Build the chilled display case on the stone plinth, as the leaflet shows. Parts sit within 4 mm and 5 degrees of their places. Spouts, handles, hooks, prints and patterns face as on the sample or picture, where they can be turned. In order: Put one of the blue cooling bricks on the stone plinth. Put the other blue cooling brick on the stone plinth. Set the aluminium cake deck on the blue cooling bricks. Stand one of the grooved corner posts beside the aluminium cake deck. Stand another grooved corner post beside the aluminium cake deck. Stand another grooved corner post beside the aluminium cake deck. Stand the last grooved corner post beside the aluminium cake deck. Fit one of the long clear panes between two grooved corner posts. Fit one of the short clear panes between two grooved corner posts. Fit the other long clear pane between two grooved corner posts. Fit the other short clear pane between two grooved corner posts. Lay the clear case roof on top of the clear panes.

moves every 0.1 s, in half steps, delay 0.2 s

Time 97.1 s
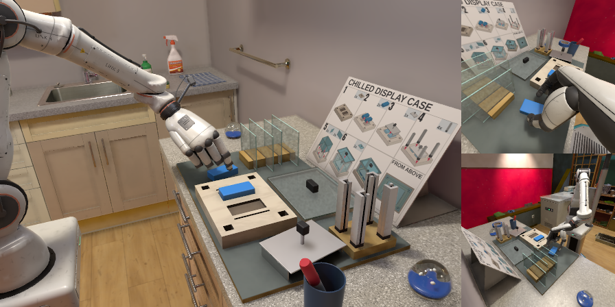C525 R487616486538589525555500417034t521528677i522605679m509562605r486557594l470556585e389507423

R498518499t500505500
Rt500504500i500496500
R499500496t500504500i500496500
Rt500504500
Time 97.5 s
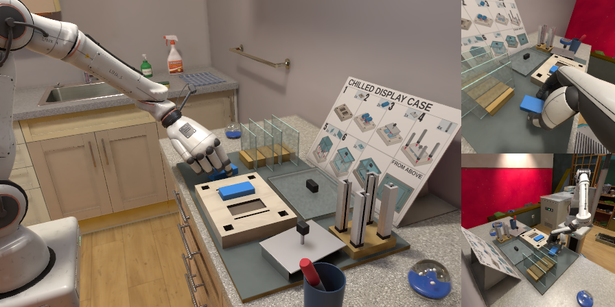C525 R487622486538589525556500417028t521532677i521600678m509562605r486557594l470556585e390508426

Rt500504500i500496500
Rt499500500i500500501
Rt501512497i502488497m500500498r500500498l500500498
R499496498t502525493i504474492m500499495r500500496l500500496
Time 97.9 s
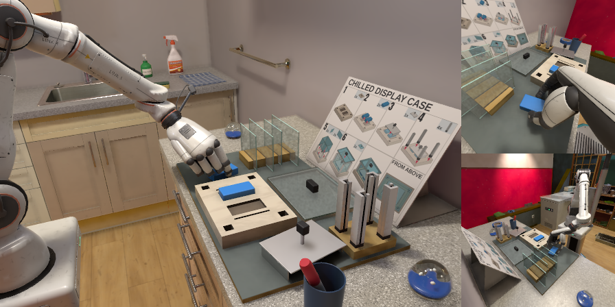C525 R487622486538589525556500417023t522536677i521598678m509562605r486557594l470556585e390508426

R499486498t503535489i505466488r500500496l501501496
R500474492m500500495r500500496l501501496
R504460472500504500500t504535489i505466489m500500495r500500496l501501496
R512450449500508500500m500500496r500500496
